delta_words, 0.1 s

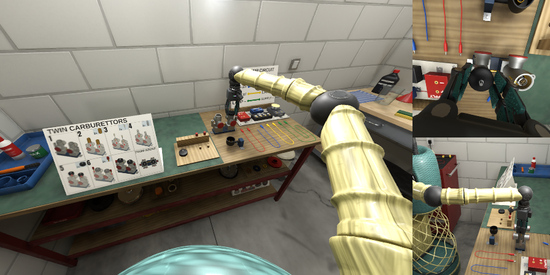R 167 445 822, 0 100 1, -100 0 -9, 48. Camera 592, 0 63 78, 100 0 0

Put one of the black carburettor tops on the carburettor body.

R down 1 near 1 cw 6 close 4
